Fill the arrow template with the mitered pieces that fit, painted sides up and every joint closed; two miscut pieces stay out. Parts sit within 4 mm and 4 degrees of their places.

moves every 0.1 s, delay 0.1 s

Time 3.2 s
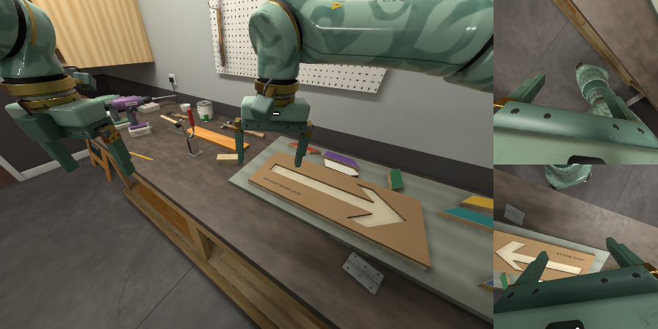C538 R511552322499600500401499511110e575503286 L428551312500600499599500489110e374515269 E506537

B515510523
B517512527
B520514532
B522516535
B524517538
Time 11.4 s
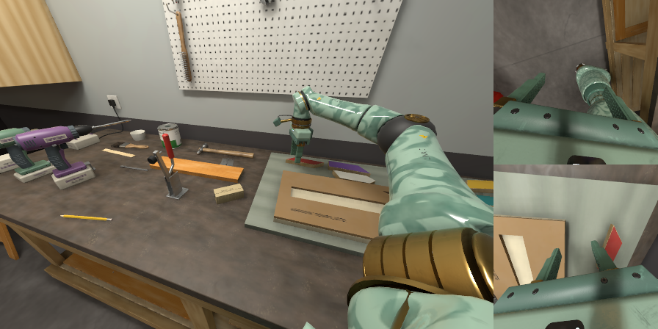C532 R554581400499600499511501599058e583533334 L394553224500600499574500568110e391513153 E457531

R539510539502524499500
R529512529502518499500
R518513518501511499500
R509508510501505499500
R503502504
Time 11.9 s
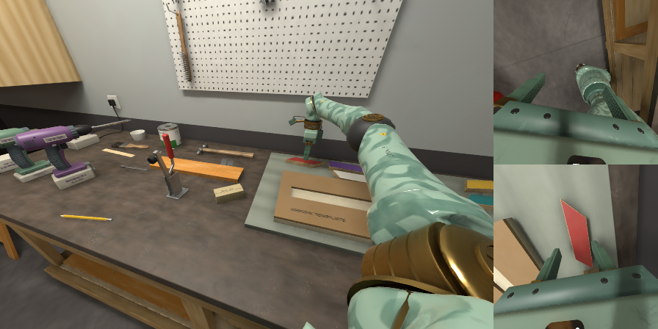C532 R568587412500600499538500592058e571534339 L394553224500600499574500568110e392513153 E457531

hold
R501499500501500500500
hold
R500500500
R500507502500501500500
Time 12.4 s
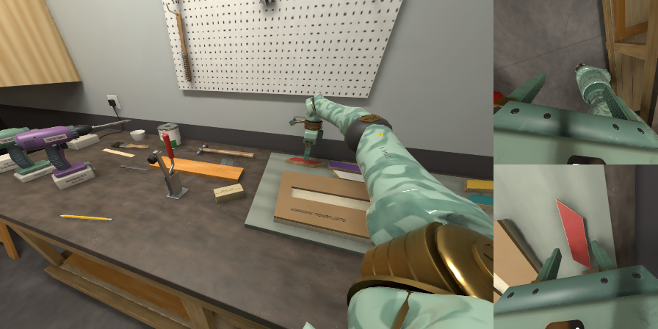C532 R568588412500600501539499592058e570535340 L394553224500600499574500568110e392513153 E457531

R501516504
R501520504500501500500
R501518502
R501512500
R501506500
